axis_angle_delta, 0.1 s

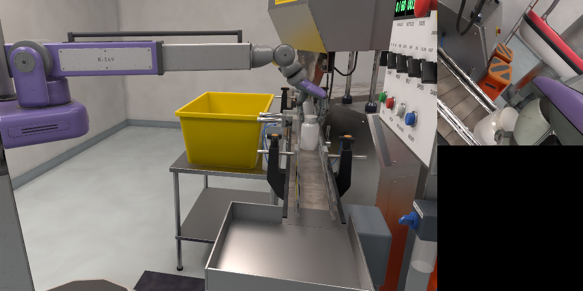R 769 -375 102, 1 0 -100, 82 -57 0, 34, tips 15 17 122, 21 65 122, 3 67 122, -13 63 119, -28 64 108. Camera -88 -1136 373, 52 80 -31, 84 -54 0

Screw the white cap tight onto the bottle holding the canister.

position: 0.0 -0.4 -1.2; rotation: -0.39 0.50 -0.77 0.4; gripper: 1.9; thumb: 0.5 4.4 -1.8; index: -0.1 -2.0 -0.6; middle: 0.1 -1.0 -0.3; ring: 0.0 0.0 0.0
